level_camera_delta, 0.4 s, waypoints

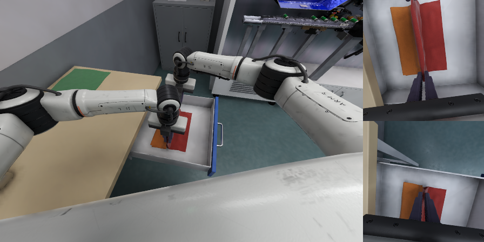R -19 496 445, -10 100 2, 98 10 -19, 8. L -60 496 236, -9 100 2, 98 9 -19, 8. Base. Head -10 56. Camera 1310, 0 83 56, 100 0 0

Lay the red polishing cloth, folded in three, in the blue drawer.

R525511495502500511498 L526512495503500512496 B500500500 E500499
